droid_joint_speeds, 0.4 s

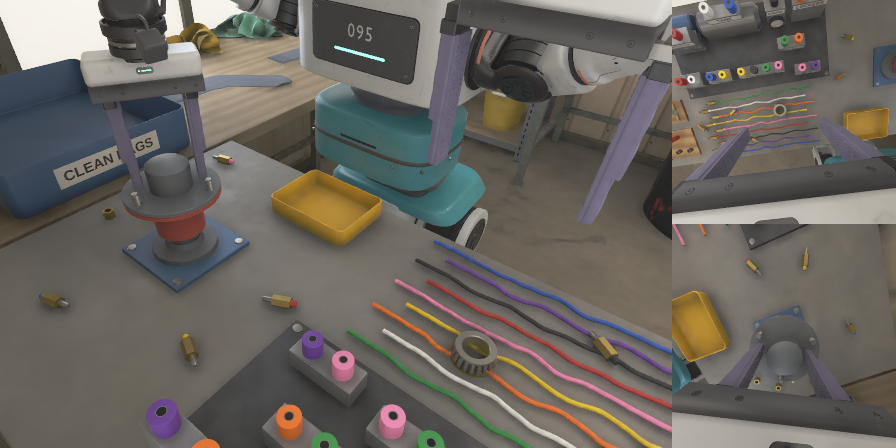R joints 117 22 -102 88 -66 90 1, 470 -82 990, 0 0 -100, 88 -47 0, 74. L joints 143 60 -110 97 120 -113 39, 380 340 1119, 0 0 -100, 0 -100 0, 128. Torso joints 290. Base. Camera 740 432 1326, -62 -49 -62, -63 77 2

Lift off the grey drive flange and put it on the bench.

[0.00, 0.00, 0.00, 0.00, 0.00, 0.00, 0.00, 0.73, 0.00, 0.00, 0.00, 0.00, 0.00, 0.00, 0.00, 0.00, 0.000, 0.000, 0.000, 0.000]
